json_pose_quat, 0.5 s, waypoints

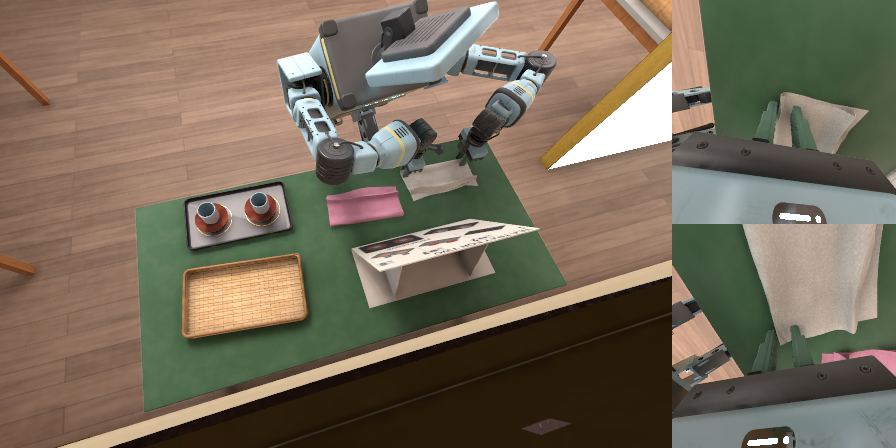R 378 24 14, -2 0 -100, 99 -15 -2, 20. L 411 246 14, -3 1 -100, 99 -15 -3, 20. Base. Camera 864 -495 999, -36 19 -91, 39 92 4
{"right": {"position": [0.378, 0.024, 0.014], "rotation": [0.009, -0.759, -0.651, 0.007], "gripper": 0.020}, "left": {"position": [0.411, 0.246, 0.014], "rotation": [0.011, -0.758, -0.652, 0.008], "gripper": 0.020}, "base": [0.000, 0.000, 0.000]}

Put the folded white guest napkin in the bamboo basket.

{"right": {"position": [0.386, 0.023, 0.013], "rotation": [0.010, -0.759, -0.651, 0.009], "gripper": 0.005}, "left": {"position": [0.420, 0.245, 0.013], "rotation": [0.013, -0.758, -0.652, 0.009], "gripper": 0.006}}
